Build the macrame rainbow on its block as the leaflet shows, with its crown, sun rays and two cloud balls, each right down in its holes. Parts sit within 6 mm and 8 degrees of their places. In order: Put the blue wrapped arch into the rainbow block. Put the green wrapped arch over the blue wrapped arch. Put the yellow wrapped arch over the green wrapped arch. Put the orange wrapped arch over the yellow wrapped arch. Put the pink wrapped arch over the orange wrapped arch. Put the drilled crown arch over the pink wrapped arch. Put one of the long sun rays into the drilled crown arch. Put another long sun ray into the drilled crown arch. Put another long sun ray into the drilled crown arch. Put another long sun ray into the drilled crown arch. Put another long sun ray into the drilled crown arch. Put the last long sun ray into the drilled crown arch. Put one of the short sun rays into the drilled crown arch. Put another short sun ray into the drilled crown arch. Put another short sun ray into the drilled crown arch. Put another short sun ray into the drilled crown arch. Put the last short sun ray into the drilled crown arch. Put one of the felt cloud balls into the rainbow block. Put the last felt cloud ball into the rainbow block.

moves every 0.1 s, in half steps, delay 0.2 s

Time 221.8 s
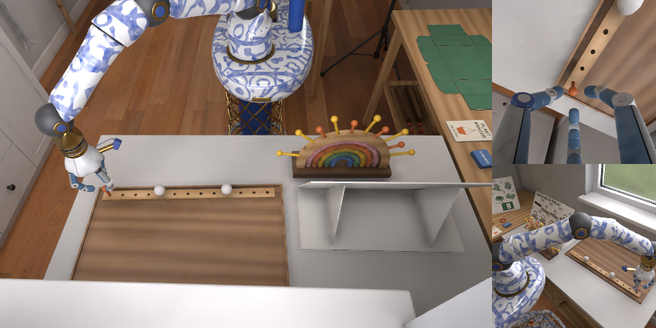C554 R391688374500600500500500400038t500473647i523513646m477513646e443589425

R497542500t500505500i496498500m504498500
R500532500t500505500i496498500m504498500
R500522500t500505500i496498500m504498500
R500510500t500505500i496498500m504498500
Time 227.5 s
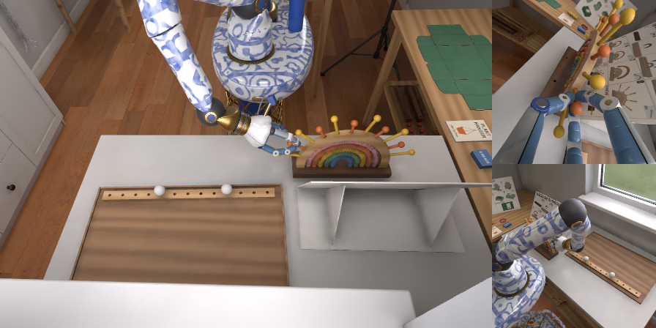C554 R527678397588548495496498400003t500493646i510506647m491505646e447576430

R510504499t500506497i489493494m510496495
R511504501
R510506499
hold
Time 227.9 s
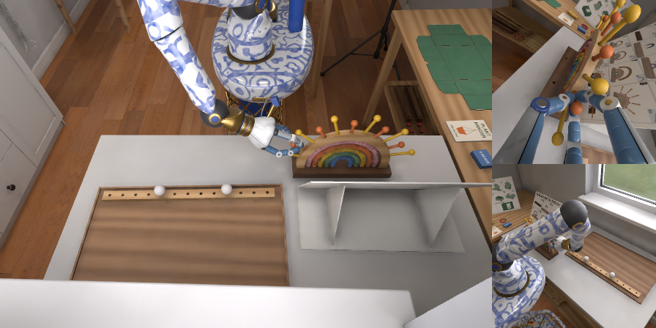C554 R529679397588548495496498400003t500493647i510506647m491505646e447578429

R500500500
hold
hold
hold
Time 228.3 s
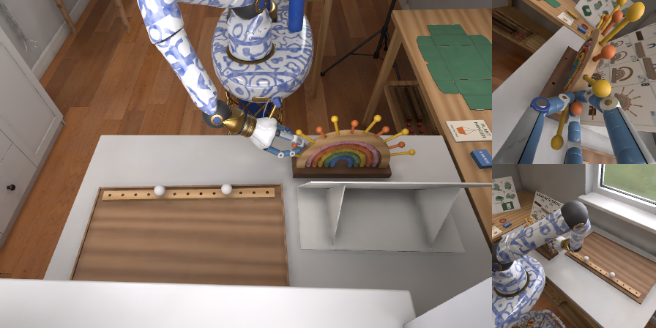C554 R530680397588548495496498400003t500493647i510506647m491505646e447578428

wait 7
Ri489494493m509495495
hold
hold
hold
hold
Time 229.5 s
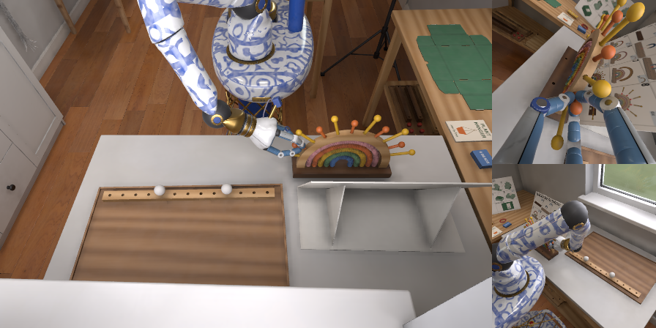C554 R530680397588548495496498400003t500493647i509506646m491505646e447578428

hold
hold
hold
hold
hold
hold
hold
hold
hold
hold
Rm510496494
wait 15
R500500500499498498500t500505498i491495495m509497496
R500500500497498500500t500502499i496498498m504499498
Rt500499500i501500500m499500500
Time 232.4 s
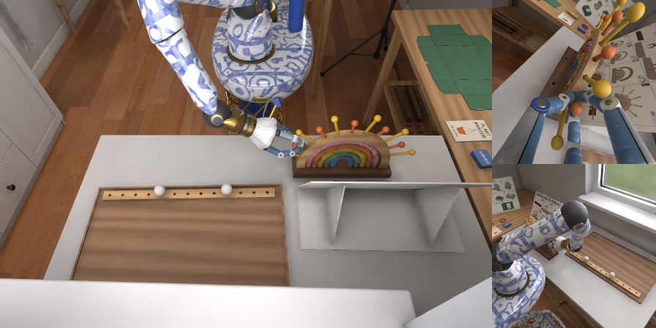C554 R530680397588548495496498400003t500493647i509506646m491505646e447578428

Ri501501500m499500500
Rt500498500i501501500m499501500
Rt500498500i502501500m498501500
Rt500495500i504502500m496503500
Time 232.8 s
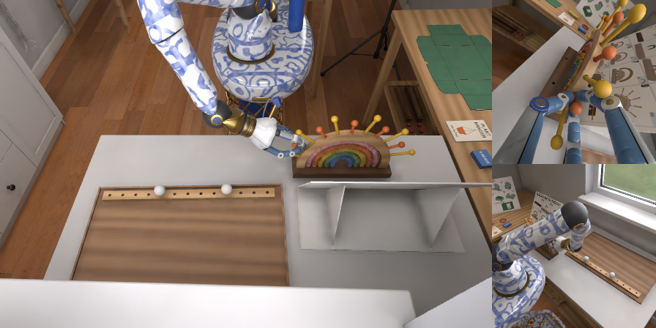C554 R530680397588548495496497400006t500491647i511507647m490506646e447579428

Rt500489500i508505500m491505500
R497498500t500485500i512507500m487507500
R492494499t500482500i515508500m485509500
R484490500t500484499i515508500m485509500
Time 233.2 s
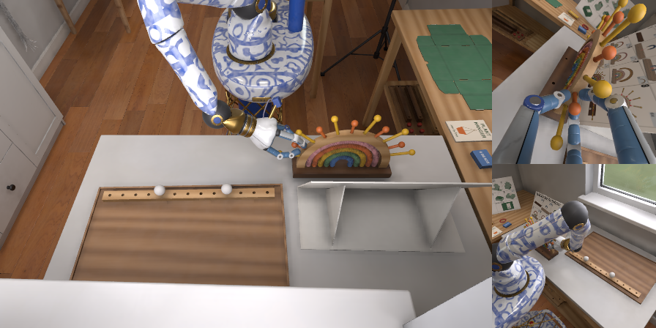C554 R530680397588548495497497400021t500483647i516510647m484509646e447579428

R474484501i509505500m491505500
R456474501501502504500t500495500
R439466500502506509500
R431466497503512519500
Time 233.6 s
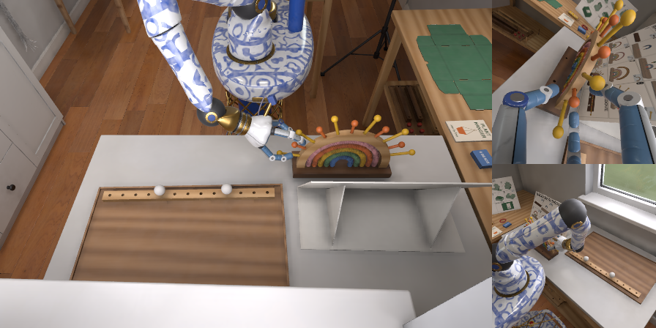C554 R526677397587548495496497400056t500465646i531518647m469518646e447576430

R428468494505516527500
R429472488508520533500
R426478482508520533500
R425482481508520533500
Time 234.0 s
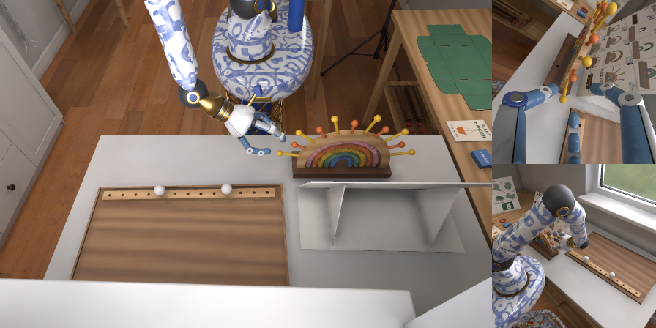C554 R511671396578562489487498401057t500464647i532518647m468518646e452562439

R426486479506520534500
R428488478506520534500
R426490476506520534500
R425494475507520536500
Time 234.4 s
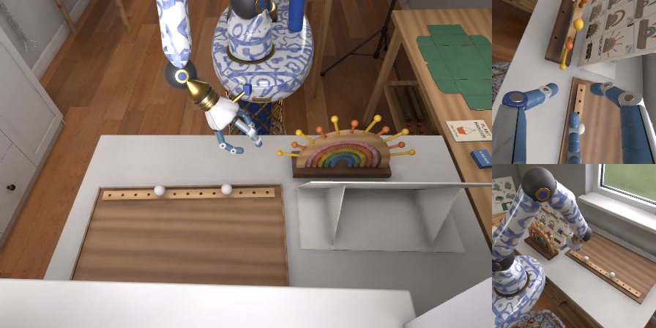C554 R494668392558579482472498404057t500464647i532518647m468518646e463550446

R425498475509520535500
R427502474506520534500
R427506474506520534500
R428508475507520536500
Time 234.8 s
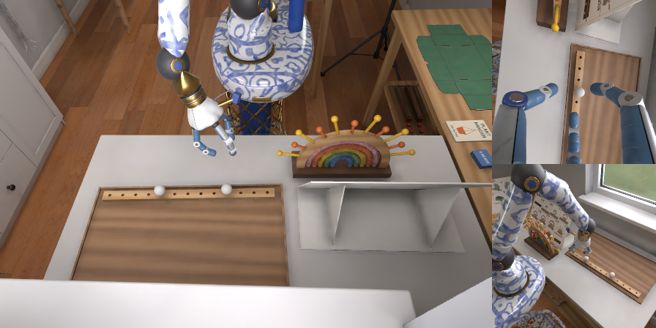C554 R477667387535592480459496409057t500464647i532518647m468518646e472546447

R428512475507520536500
R428518475507520536500
R429526477507522536500
R434532476507522536500
